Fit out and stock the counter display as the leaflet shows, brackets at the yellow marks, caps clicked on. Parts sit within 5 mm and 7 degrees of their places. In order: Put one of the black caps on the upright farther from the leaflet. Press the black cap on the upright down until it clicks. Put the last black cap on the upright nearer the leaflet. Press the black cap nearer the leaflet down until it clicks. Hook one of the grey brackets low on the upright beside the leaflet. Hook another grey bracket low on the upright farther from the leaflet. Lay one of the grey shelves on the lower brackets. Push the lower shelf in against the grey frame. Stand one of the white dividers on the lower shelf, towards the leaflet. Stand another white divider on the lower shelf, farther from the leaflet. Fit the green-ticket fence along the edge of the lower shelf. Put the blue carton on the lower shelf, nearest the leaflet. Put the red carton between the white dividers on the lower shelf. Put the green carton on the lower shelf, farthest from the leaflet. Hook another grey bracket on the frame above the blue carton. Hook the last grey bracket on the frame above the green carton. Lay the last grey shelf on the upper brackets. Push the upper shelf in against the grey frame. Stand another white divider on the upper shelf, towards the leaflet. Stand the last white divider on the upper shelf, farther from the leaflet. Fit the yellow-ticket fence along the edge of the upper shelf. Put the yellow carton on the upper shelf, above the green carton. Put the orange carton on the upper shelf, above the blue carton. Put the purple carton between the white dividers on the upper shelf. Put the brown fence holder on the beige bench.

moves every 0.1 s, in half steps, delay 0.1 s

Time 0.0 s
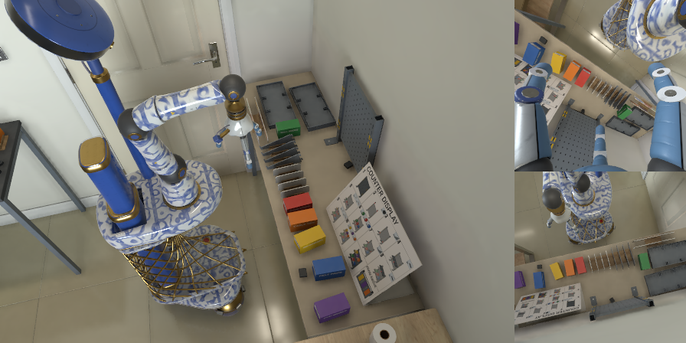C552 R472741463499600500470500595142t500418647i571541647m429541647e396702458

hold
R500494500
R500480500e500482500
R500464500e500464500
R500452500e500454502
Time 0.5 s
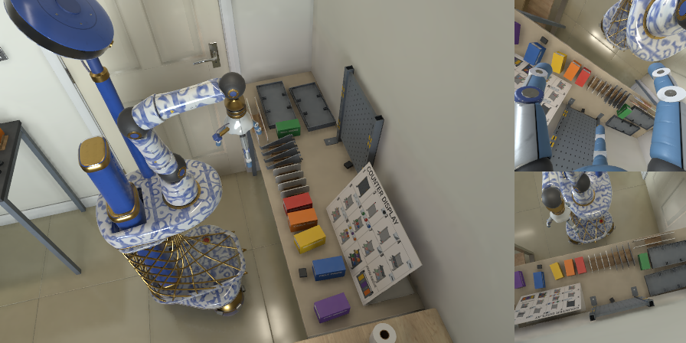C552 R472738463499600500470500595142t500418647i571541647m429541647e396701458

R500448500e502456504
R500452500e502458502
R500462500e500458498
R500476500e496462494
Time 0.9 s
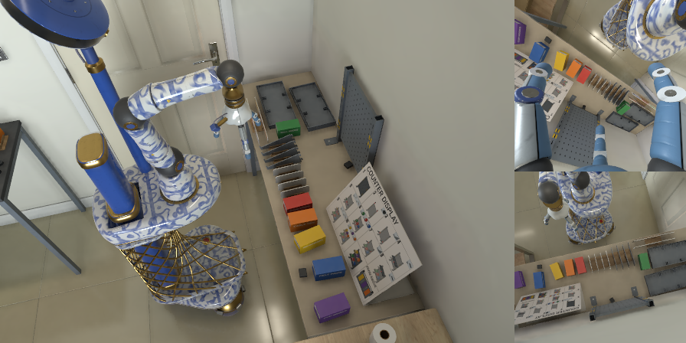C552 R472728463499600500470500595142t500418647i571541647m429541647e396692458

hold
hold
hold
hold
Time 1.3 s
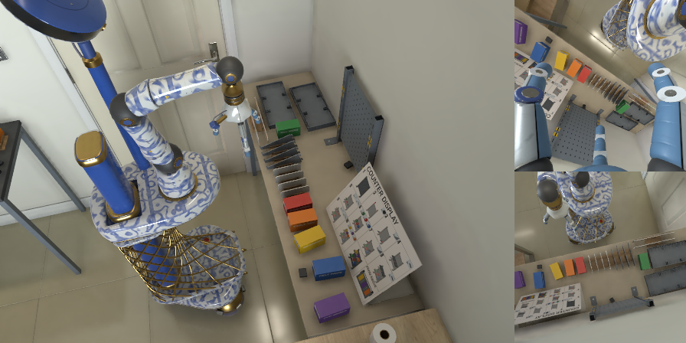C552 R472726463499600500470500595142t500418647i571541647m429541647e396687458

hold
R506516488500506500500
R514536474500514500500
R521556460500524502500
R525570448500530502500
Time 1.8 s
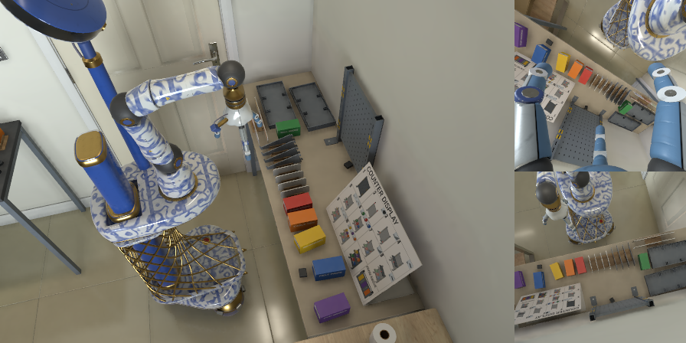C552 R474730460499600500474500597142t500418647i571541647m429541647e396687458

R529580441500534502500
R531584437500536500500
R531582441498534500500
R529576445498532500500e602502636
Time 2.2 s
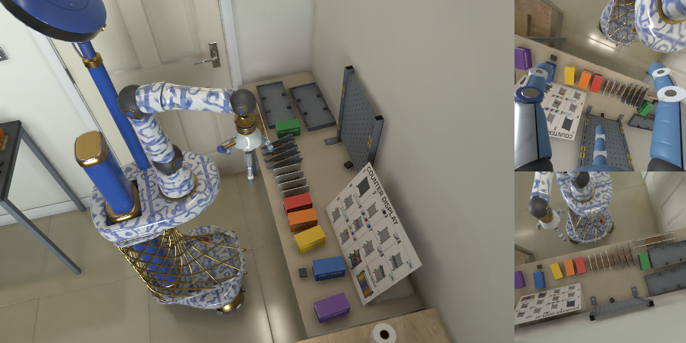C552 R479746449497600502498498600142t500418647i571541647m429541647e402685466

R529578445496532500500
R533588439496536502500
R531592435498536502500
R529594439500536500500e608544510
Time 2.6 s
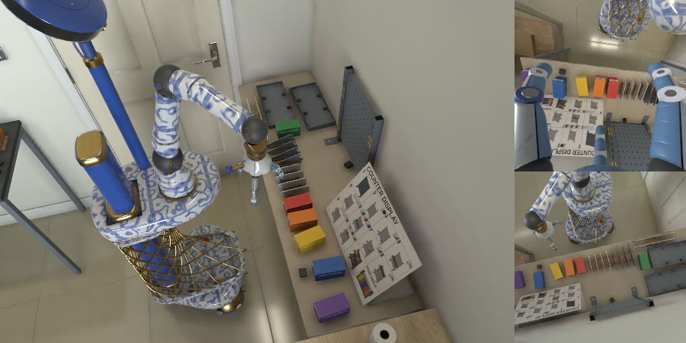C552 R485763438496600502522499598142t500418647i571541647m429541647e426688488

R527594446498536500500e600548498
R525594448498536500500e592552486
R525598448498536502500
R525598452498536502500
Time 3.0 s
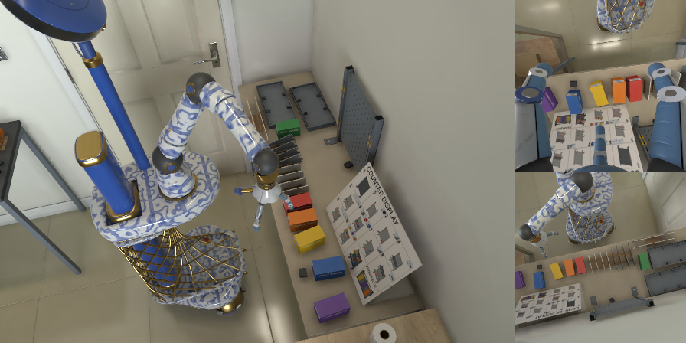C552 R490782426495600503546500589142t500418647i571541647m429541647e448699488

R525596454498536500500
R525596454498536500500e567566467
R525598454498536500500e565574465
R525598454498538502500
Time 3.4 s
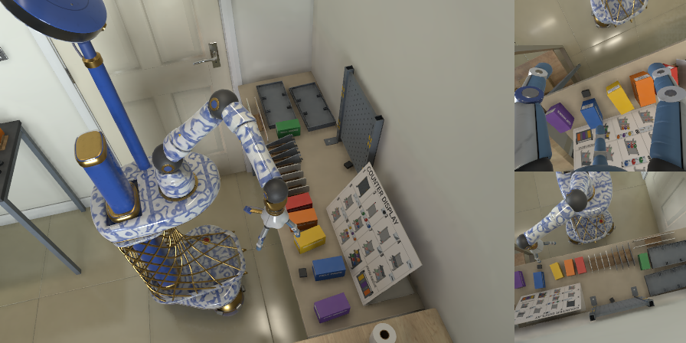C552 R495803416494600504568502574142t500418647i571541647m429541647e463712481

R525596456498536502500
R525596456498536500500
R523594462498530500500e537576457
R517588472500524500500e529570467
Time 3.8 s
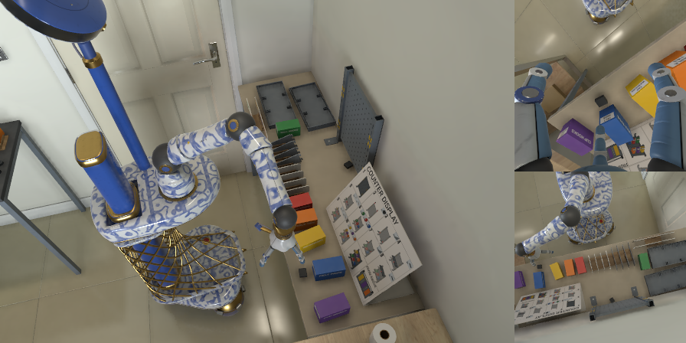C552 R500823406492600505585504553142t500418647i571541647m429541647e475728471

R512570484500514498500
R506550496
R502526500498500498500
R500510502
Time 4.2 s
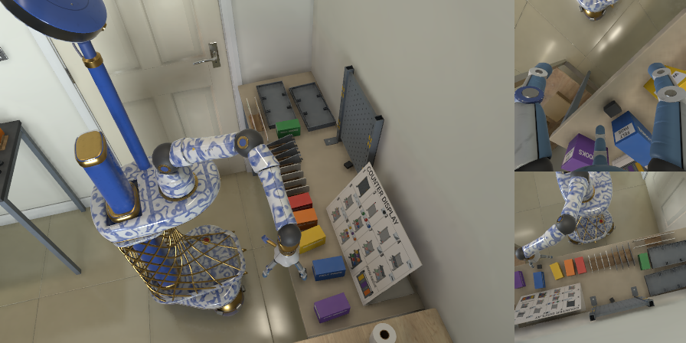C552 R502839402493600506590504543142t500418647i571541647m429541647e479740466

hold
hold
hold
R500512506500504500500
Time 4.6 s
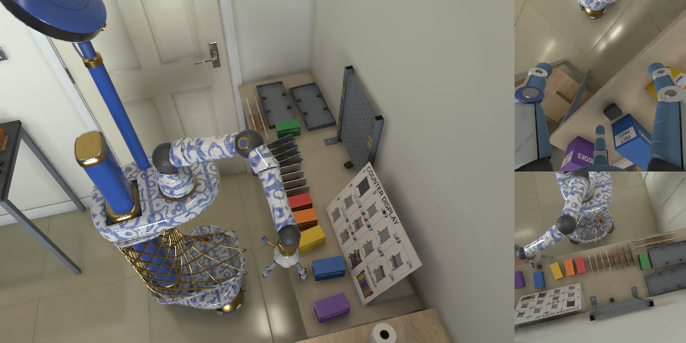C552 R502839402493600505590504543142t500418647i571541647m429541647e479740466

R500526512500506500500
R498534512
R498532508
R498522512
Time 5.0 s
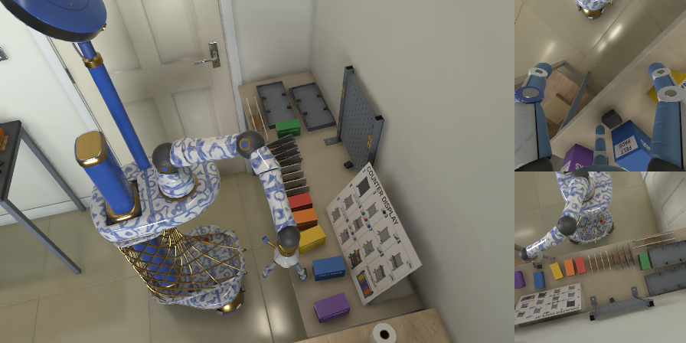C552 R502845404493600505591504541142t500418647i571541647m429541647e480742466

R498510520
R498500524
R498498524
R498500522e502500522
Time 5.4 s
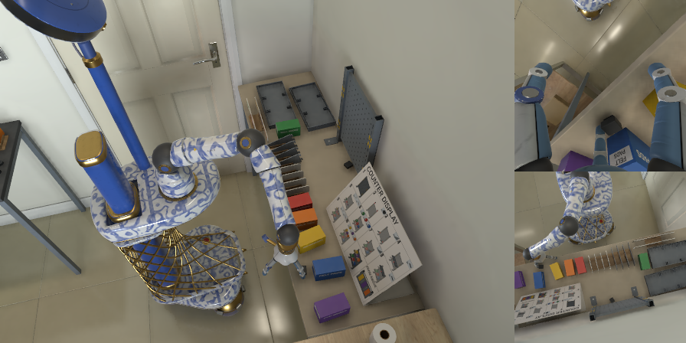C552 R502847408493600505591504541142t500418647i571541647m429541647e480742468

R498500520e502500518
R500496508
R500490496
R500476492
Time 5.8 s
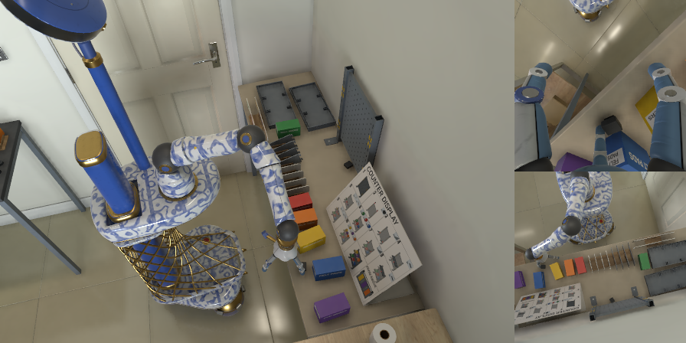C552 R502846410493600505591504541142t500418647i571541647m429541647e480741472

R500462498502498500500t500503500i498499500m502499500
R500458502502490498500t500508500i493496500m507496500
R498464502504484498500t500512500i490494500m510494500
R500470500506480498500t500511500i491495500m509495500
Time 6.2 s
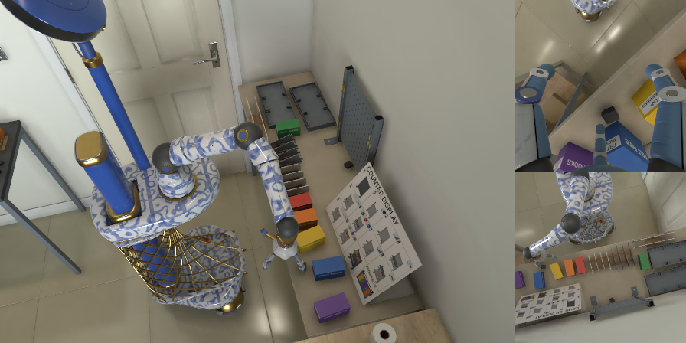C552 R502839410494600506589503545136t500424647i566538647m434538647e479737472

R498476500506478498500t500508500i491495500m509495500
R498478502506476498500t500506500i491495500m509495500
R498478504504476498500t500504500i491495500m509495500e494486498
R500480502504478498500t500505500i491495500m509495500e494488498
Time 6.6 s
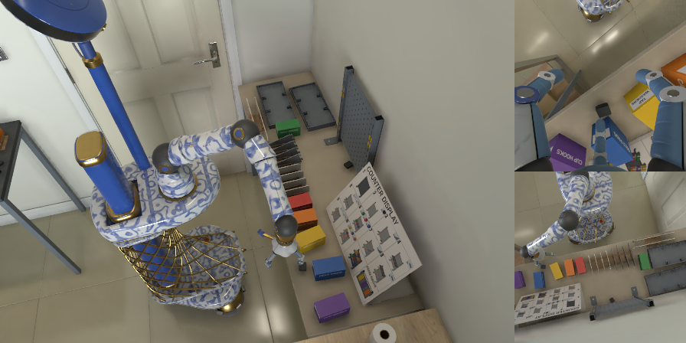C552 R502834410494599509581499559111t500435647i554531647m446531647e477732470

R500482502506478496500t500507500i491495500m509495500e492488494
R502482500506478496500t500508500i491494500m509494500
R502484500506478496500t500508500i490494500m510494500
R504486500504478498500t500508500i490494500m510494500
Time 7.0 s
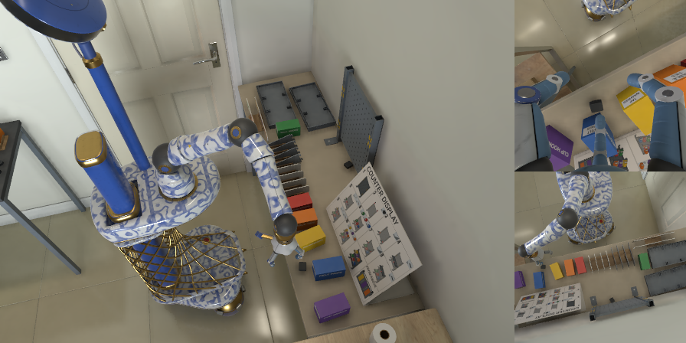C552 R502830411495599511570495571089t500443647i544525647m456525647e475729469

R506488500504478496500t500508500i490494500m510494500
R508490498506478496500t500508500i489494500m511494500
R508492496506476496500t500509500i490495500m510495500
R510496496504476496500t500512500i495497500m505497500
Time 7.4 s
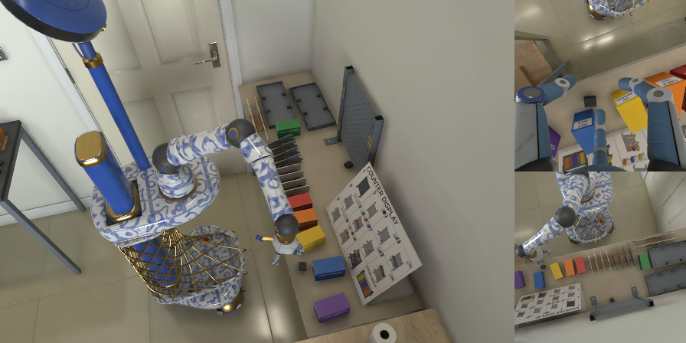C552 R503828411496599514557491581064t500453647i532518647m468518647e474728467

R512498496504478496500t500512500i497498500m503498500
R514498496506478496500t500503499i495497498m505497498
R516500494506478494500t500511496i483490493m517490493
R518504494504478494500t500505500i500500499m500500499
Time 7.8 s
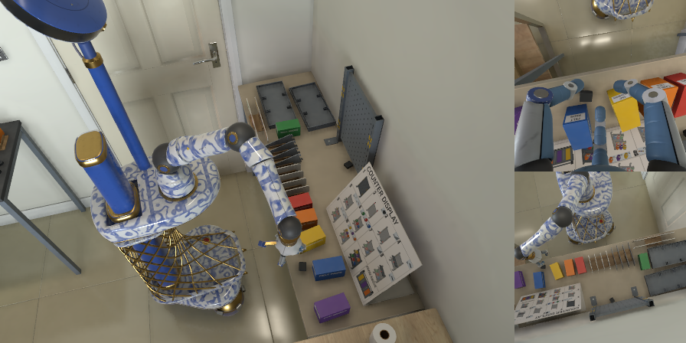C552 R506827410496598517543486589047t500464647i525515646m475515646e473728463

R518504492504478494500t500509499i493496498m507496498
R518506492504478494500t500499501i508505503m492505503
R518504492504480494500t500498501e506518484
R518506494504480494500i507504502m493504502
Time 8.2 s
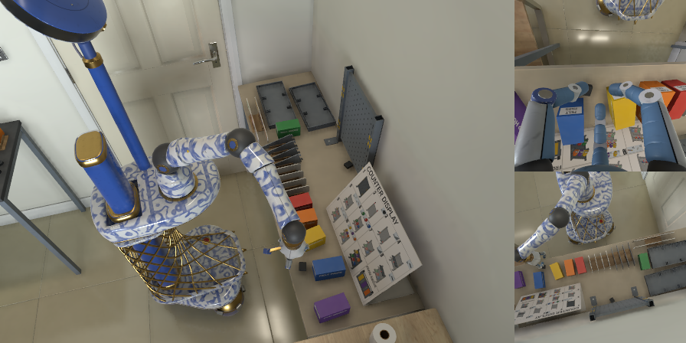C552 R510828408498598520527482595037t500471646i522513645m478513645e473730459

R520506494506478494500
R518506492506478494500
R518506492504478494500
R520504494504478494500
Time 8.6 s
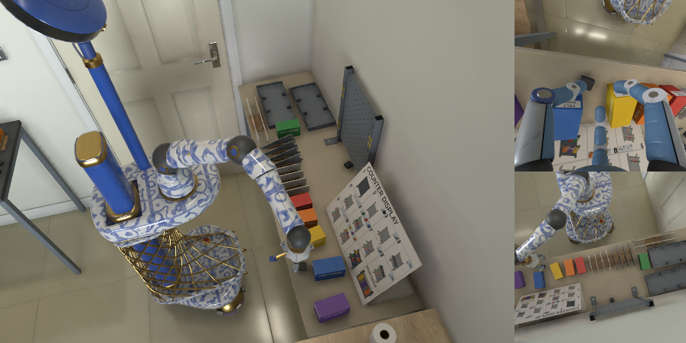C552 R514830406498597523509477597046t500469647i527515646m473515646e474735454

R518508492504478494500
R516520492504480496500
R514532494504484496500
R508538498
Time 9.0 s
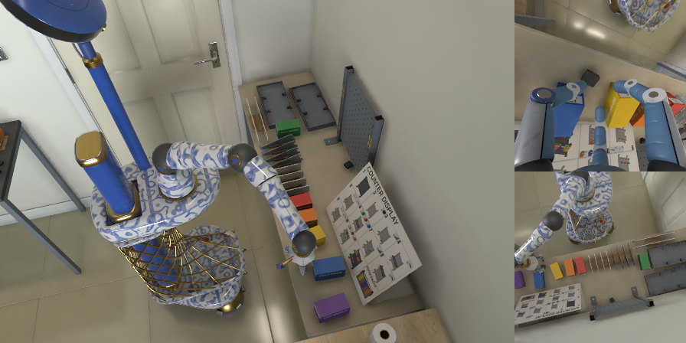C552 R517833405497597525496475597046t500469647i527515646m473515646e474739450

R502534500
R500520500
hold
hold
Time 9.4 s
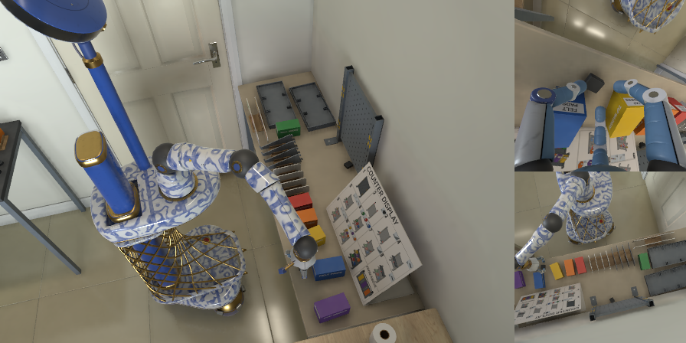C552 R518839405498597526493474596046t500469647i527515646m473515646e475744448

hold
R500504500500504500500
R502508498500510500500
R504512498500514500500
R504510498500514500500
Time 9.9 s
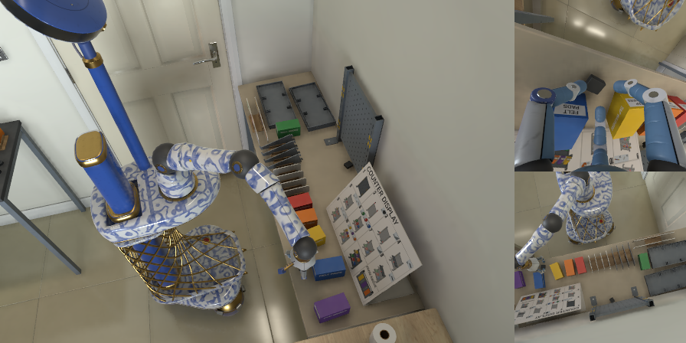C552 R518840405499597526498474597046t500469647i527515646m473515646e475744448

R502510498500514500500
R502510498500512500500
R502516498
R500522500
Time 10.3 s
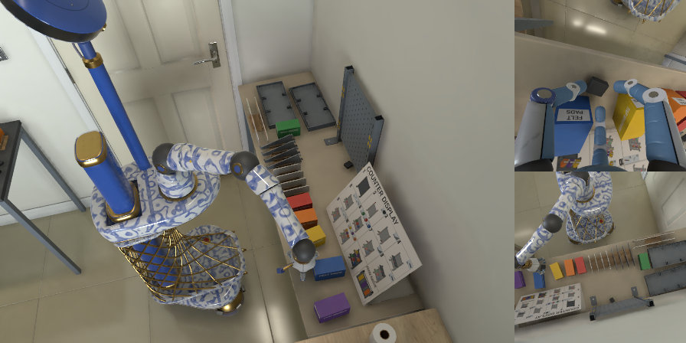C552 R519842404501597526506474596046t500469647i527515646m473515646e475745447

R500526500e504516504
R500522500e504516504
R500512500
hold
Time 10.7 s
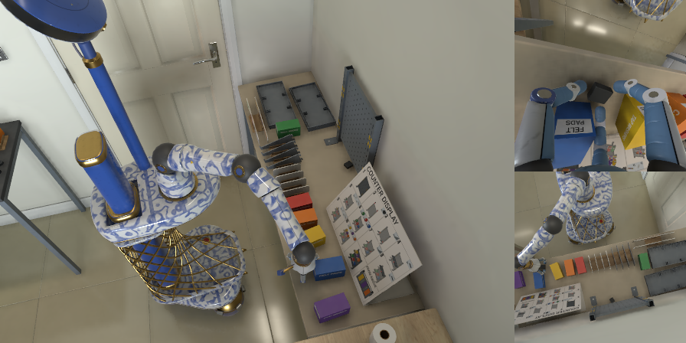C552 R519847404501597526506474596046t500469647i527515646m473515646e476748447

hold
Rt500505500i496498500m504498500
hold
Rt500505500
Rt500505500i496498500m504498500
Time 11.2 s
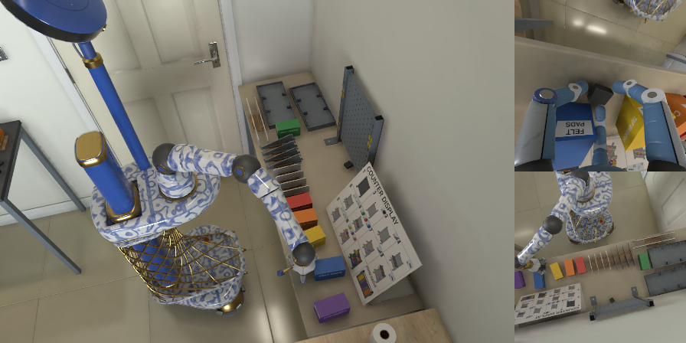C552 R519847404501597526506474596040t500472647i524514646m476514646e476749447

Rt500505500i496498500m503498500
Rt500505500i496498500m503498500
Rt500505500i496498500m504497500
Rt500504498i496497498m505497498
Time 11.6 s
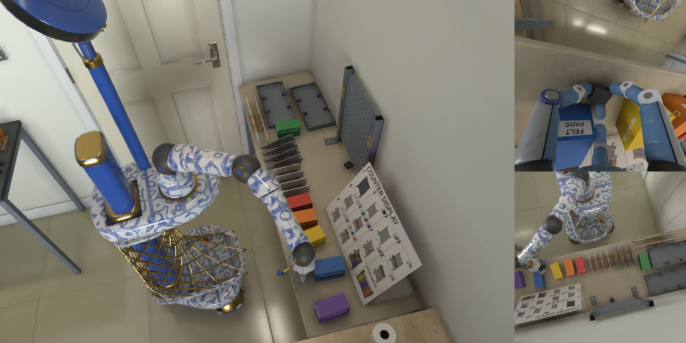C552 R519847404501597526506474596031t500478647i521512647m479513647e476749447

Rt500510495i487492493m513492493
Rt500516492i479488488m521488488
R500490500t500517491i478488487m522488487
R500474500i479489488m521489489
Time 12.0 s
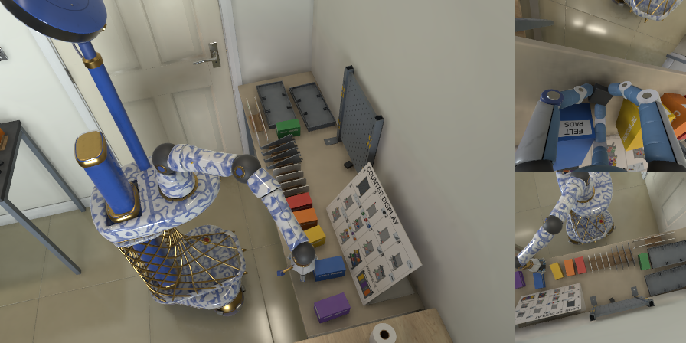C552 R519847404501597526506474596027t500480646i519511646m481511645e476749447

R496454510498504500500t500516492
R492438526498508500500
R489426546500514500500t500515493
R485422560500520500500e487418566
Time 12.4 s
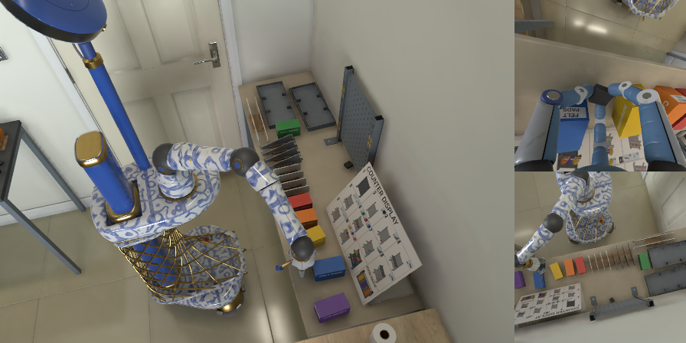C552 R518839406502597525509475596026t500481645i519511645m481511645e475741450

R481420572498524502500
R481422576498524502500
R481420576500524502500
R481420574500524502500
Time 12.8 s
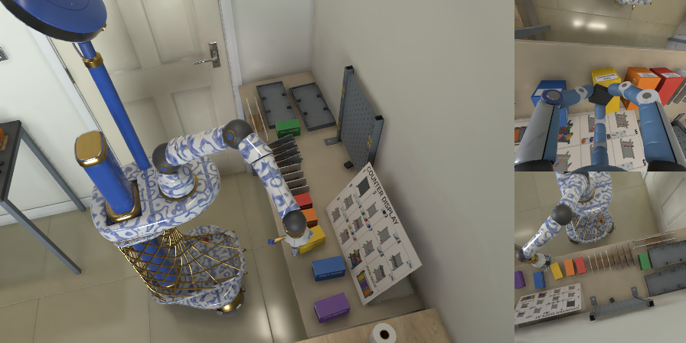C552 R515823420506597523524476594026t500481645i519511645m481511645e471723465

R481420574498524502500
R481420576498524502500e443438569
R481420576500524502500i479489489m522490489e439444565
R483422576500524502500
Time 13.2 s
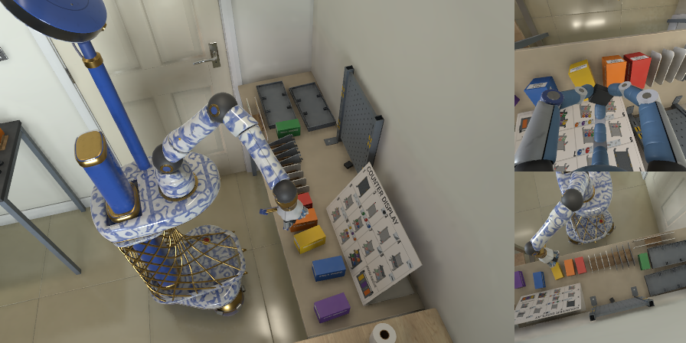C552 R511806436510597520541477589026t500481645i519511645m481511645e459708479

R485422578500524502500
R487422580500524502500
R491422582500524502500
R495424582500524500500e425466531
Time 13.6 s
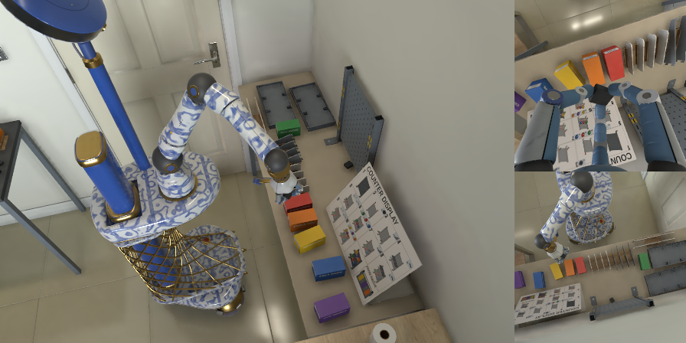C552 R508790452513598518556478580026t500481645i519511645m481511645e444697490

R498428584500524500500i478490488
R500430586502524500500
R504430586502524500500
R508432588502524500500
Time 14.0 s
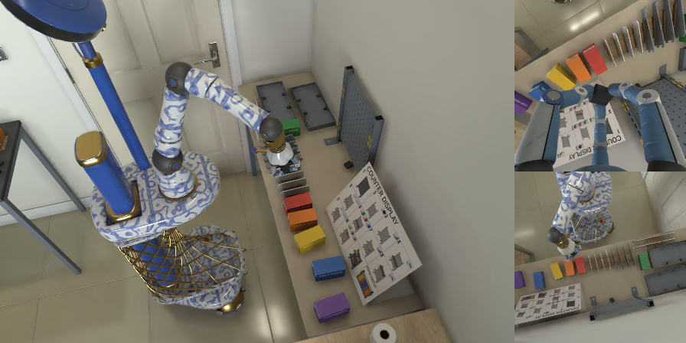C552 R507775469516598515569478569026t500481645i519511645m481511646e428690495

R510436590502524500500e462492515
R512438590502524498500e472498520
R516438592502524498500
R518440592502524498500
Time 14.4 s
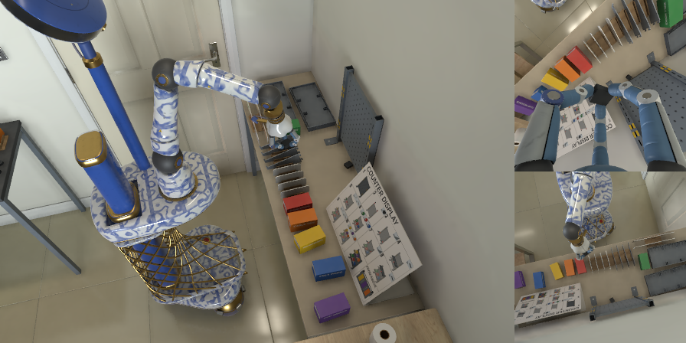C552 R509761487519597512580478556026t500481645i519511645m481511646e419688497

R520442592502524498500
R518444592504524498500
R518444592504524498500
R520442590502524498500
